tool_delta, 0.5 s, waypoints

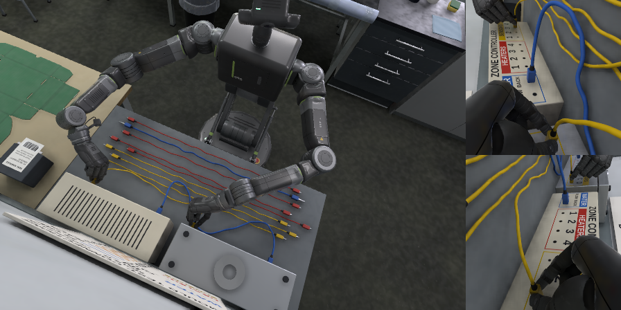R -391 892 289, -24 71 -66, 92 -4 -38, 0, tips 16 37 124, 16 57 126, 7 45 63, -10 43 56, -22 42 51. L -32 891 139, -30 69 -66, 92 4 -38, 0, tips 16 -36 124, 17 -56 126, 7 -45 63, -10 -43 56, -22 -42 51. Base. Camera 951, 11 90 41, 99 -12 0

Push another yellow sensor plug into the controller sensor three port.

R491497508500499500501t504532484i507467483m500500500r500500500l500500500 L491503509498500499500t505467485i507533481m500500501r500501501l500500500 B500499500
